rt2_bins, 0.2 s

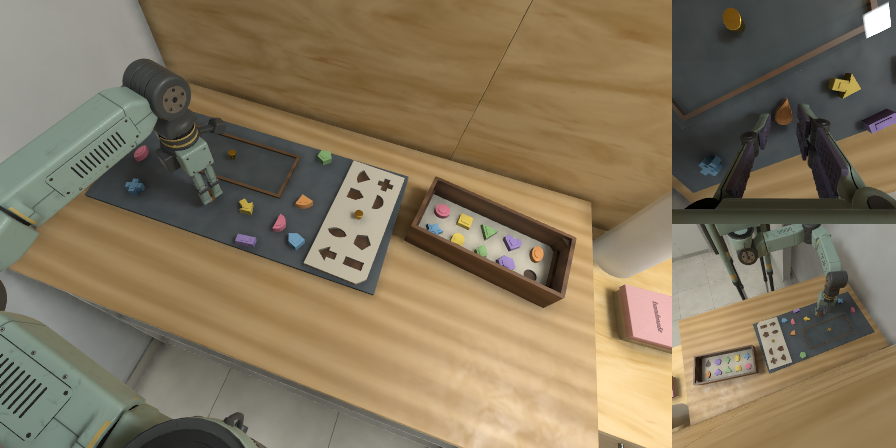R 643 294 53, 0 0 -100, -42 -91 0, 33. Base. Camera 321 -78 660, 48 12 -87, 33 -94 5

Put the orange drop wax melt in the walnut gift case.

0 128 128 122 128 128 128 184 128 128 128
